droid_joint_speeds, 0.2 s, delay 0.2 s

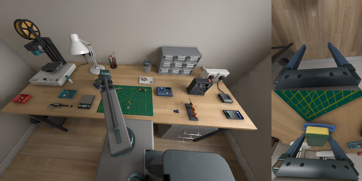R joints 66 28 28 20 -58 -35, 353 -672 37, 48 -36 -80, 60 80 0, 80. L joints 0 163 181 0 -90 0, 794 170 -10, 0 0 -100, 0 100 0, 80. Torso joints 519. Camera -33 -77 684, 4 -63 -78, -100 -7 0

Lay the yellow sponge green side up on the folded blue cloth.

[0.19, -0.036, -0.036, 0.69, 0.27, -0.51, 0.00, 0.00, 0.000, 0.000, 0.00, 0.00, 0.00, 0.00, 0.000]
